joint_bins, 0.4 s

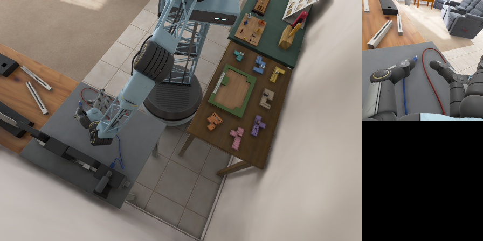R joints 15 93 -27 62 -27 70 -139, 519 -524 64, -74 -54 -40, -63 76 15, 32, tips 0 -29 176, 30 125 157, 0 27 178, -30 125 157. Torso joints 750. Base. Camera 988 -112 1113, -37 11 -92, -3 99 13

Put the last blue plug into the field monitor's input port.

131 130 128 122 129 131 126 54 128 128 128 128 128 128 128 128 128 128 128 128 128 128 128 128
